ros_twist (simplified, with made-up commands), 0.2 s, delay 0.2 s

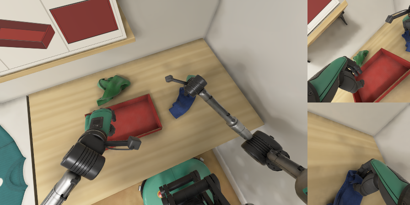R 544 -179 24, -8 4 -100, 74 -66 -9, 18, tips 15 28 124, 21 61 126, 4 61 125, -13 63 122, -28 65 109. L 467 192 178, 7 -2 -100, -97 21 -8, 18, tips 15 -30 124, 21 -63 125, 4 -63 125, -13 -64 122, -28 -66 109. Base. Camera 300 103 676, 35 -14 -93, -38 -93 0

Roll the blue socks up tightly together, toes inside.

right_twist: {linear: {x: 0.000, y: 0.000, z: 0.000}, angular: {x: 0.02, y: 0.03, z: 0.00}}
right_gripper: {position: 0.000}
right_thumb: {thumb_x: 0.001, thumb_y: 0.019, thumb_z: 0.001}
right_index: {index_x: 0.000, index_y: -0.019, index_z: 0.001}
right_middle: {middle_x: 0.000, middle_y: -0.013, middle_z: 0.000}
right_ring: {ring_x: 0.000, ring_y: -0.016, ring_z: 0.000}
right_little: {little_x: 0.000, little_y: -0.016, little_z: 0.000}
left_twist: {linear: {x: 0.000, y: 0.000, z: 0.000}, angular: {x: 0.00, y: 0.00, z: 0.00}}
left_gripper: {position: 0.018}
left_thumb: {thumb_x: 0.000, thumb_y: 0.000, thumb_z: 0.000}
left_index: {index_x: 0.000, index_y: 0.000, index_z: 0.000}
left_middle: {middle_x: 0.000, middle_y: 0.000, middle_z: 0.000}
left_ring: {ring_x: 0.000, ring_y: 0.000, ring_z: 0.000}
left_little: {little_x: 0.000, little_y: 0.000, little_z: 0.000}
cmd_vel: {linear: {x: 0.000, y: 0.000}, angular: {z: 0.00}}
